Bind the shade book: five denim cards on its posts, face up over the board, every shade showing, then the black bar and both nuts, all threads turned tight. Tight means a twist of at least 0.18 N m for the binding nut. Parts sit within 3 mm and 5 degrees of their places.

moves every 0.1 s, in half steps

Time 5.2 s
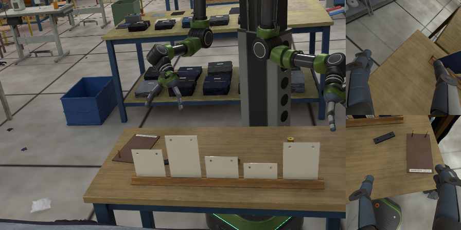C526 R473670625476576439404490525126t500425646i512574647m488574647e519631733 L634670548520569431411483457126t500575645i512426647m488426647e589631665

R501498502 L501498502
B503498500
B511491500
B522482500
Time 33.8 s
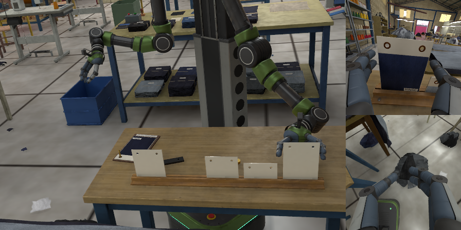C526 R374660702453574452428500570024t500479645i512520647m488520647e472632737 L586674517484500401401500516116t500567645i512434647m488434647e568621620

hold
hold
Lt500496500i500503500m500504500
Lt500495500i500504500m500505500
Lt500495500
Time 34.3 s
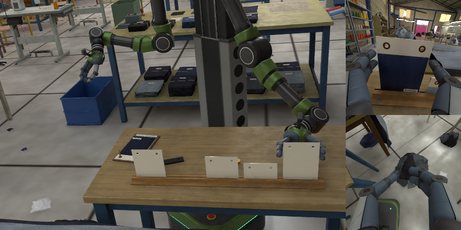C526 R374660702453574452428500570024t500479645i512520647m488520647e472632737 L586674517484500401401500516111t500564646i512436647m488437647e568621620

Lt500495500i500504500m500504500
Lt500496500i500504500m500504500
Lt500501500m500499500
Lt500498500i500501500m500501500
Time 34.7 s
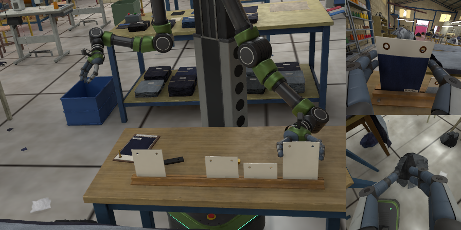C526 R374660702453574452428500570024t500479645i512520647m488520647e472632737 L586674517484500401401500516105t500562645i512439647m488439647e568621620

Li500499500
Lt500496501m500502500
Li500501500
hold
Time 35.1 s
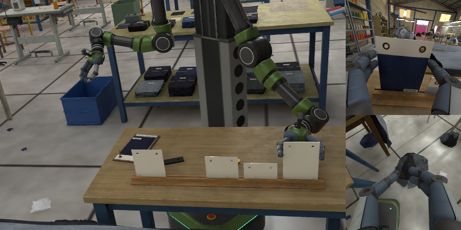C526 R374660702453574452428500570024t500479645i512520647m488520647e472632737 L586674517484500401401500516106t500561646i512438647m488439646e568621620

Lt500498500
hold
hold
L501480502
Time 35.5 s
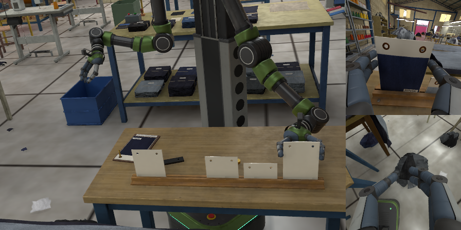C526 R374660702453574452428500570024t500479645i512520647m488520647e472632737 L586674517484500401401500516105t500561645i512438647m488439646e568621620

L500462504
L496448515505502497500
L491444531513502496500
L477444556527502491500t500497501i500502501m500503501
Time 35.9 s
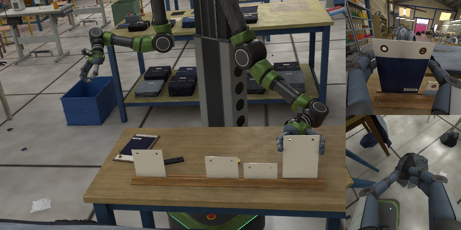C526 R374660701453574452428500570024t500479645i512520647m488520647e472632737 L586668518483503401401500517105t500560645i512439647m488439646e562625627

L462444577538504490500
L441448592546504489500
L424452598547504488500i500501500
L404462599549504487500
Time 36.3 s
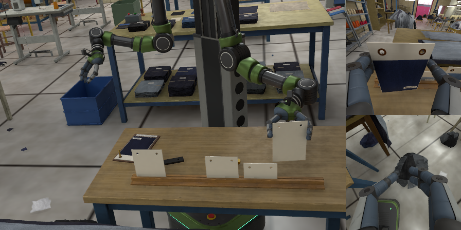C526 R374660702453574452428500570024t500479645i512520647m488520647e472632737 L578661530482526405402502519102t500559646i512440647m488440647e549631643

L391470594547504486500
L379480589545504487500
L372488584543504488500
L369496578541504488500
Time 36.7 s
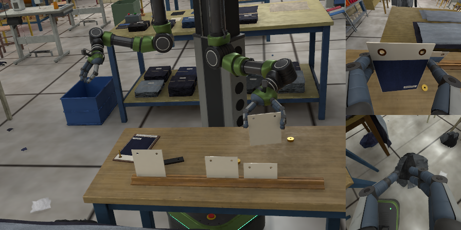C526 R374660702453574452428500570024t500479645i512520647m488520647e472632737 L559658545483550415403504522102t500559646i512440647m488441647e536632658

L367500573539504489500
L365506569536504491500
L363508566534506492500
L362514564532504493500
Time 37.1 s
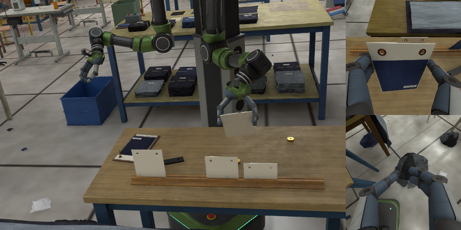C526 R374660702453574452428500570024t500479645i512520647m488520647e472632737 L538660556485567428403504525102t500559646i512440647m488441647e532630671

L360516560532504493500
L359520559530504494500
L359522557530504492500
L359526552528504493500
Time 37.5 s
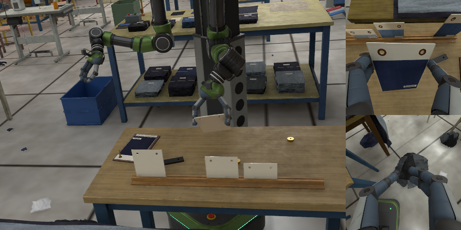C526 R374660702453574452428500570024t500479645i512520647m488520647e472632737 L516663565487580441404504527102t500559646i512440647m488441647e538628679

L358528551528504493500
L357530549527504496500
L357532549527504496500
L356536547525504496500
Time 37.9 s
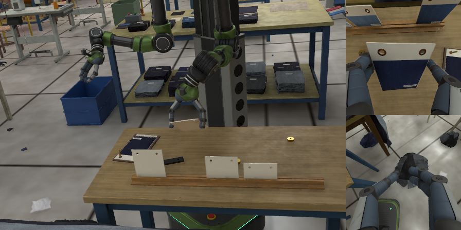C526 R374660702453574452428500570024t500479645i512520647m488520647e472632737 L493668573489588453404504529102t500559646i512440647m488441647e547629674

L358538546524504495500
L357542544524504495500
L359544543524502495500
L359548543524502495500
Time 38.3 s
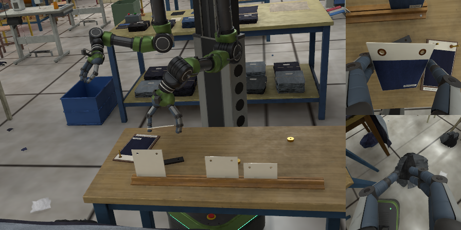C526 R374660702453574452428500570024t500479645i512520647m488520647e472632737 L471675580492593465405503531102t500559646i512440647m488441647e545631661

L360550543523502497500
L367556542521502496500
L375558540519502497500
L401554534517502498500
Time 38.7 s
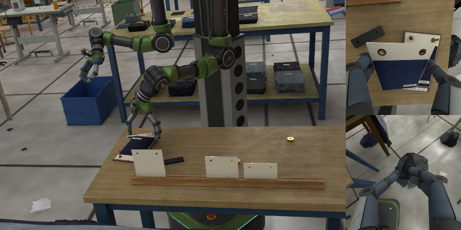C526 R374660702453574452428500570024t500479645i512520647m488520647e473632737 L450683587495597477405503532102t500559646i512440647m488441647e535632650

L427546528513502498500
L457532517
L479518511
hold
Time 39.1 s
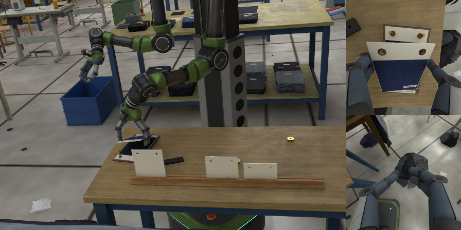C526 R374660702454574452428500570024t500479645i512520647m488520647e473632737 L440690590496598482406502533102t500559646i512440647m488441647e529631646

L499502503
hold
hold
hold
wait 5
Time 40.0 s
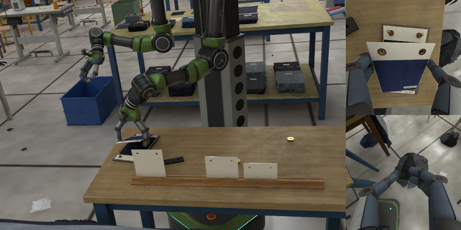C526 R374660702453574452428500570024t500479645i512520647m488520647e473632737 L440690590495598482406501533102t500559646i512440647m488441647e529631646

hold
L504500500
hold
hold
L502498499
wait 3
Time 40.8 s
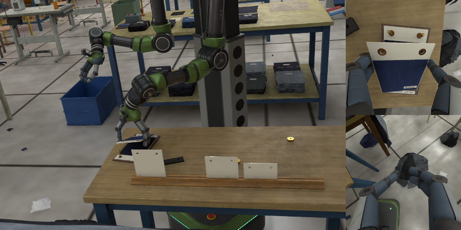C526 R374660702454574452428500570024t500479645i512520647m488520647e473632737 L440690590495598482406502533102t500559646i512440647m488441647e529631646

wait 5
L500502496506502499500
L496504488513504498500
L495504480520508495500
L491506473523510493500
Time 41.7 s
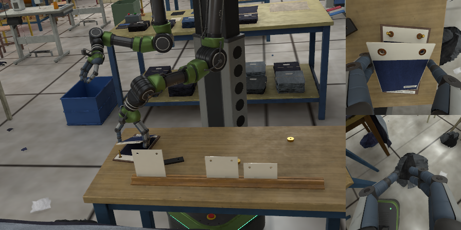C526 R374660702453574452428500570024t500479645i512520647m488520647e473632737 L439691589496599487406501535102t500559646i512440647m488441647e526630643

L490506471525510492500
L490508471525510492500
L490506476523508493500
L492506479520508495500
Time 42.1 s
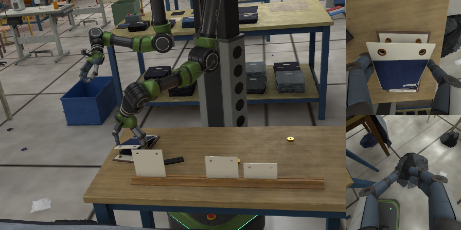C526 R374660702454574452428500570024t500479645i512520647m488520647e473632737 L438692585500600500408500540102t500559646i512440647m488441647e518628635

L496502487
L498500492508502498500
L501498497
hold
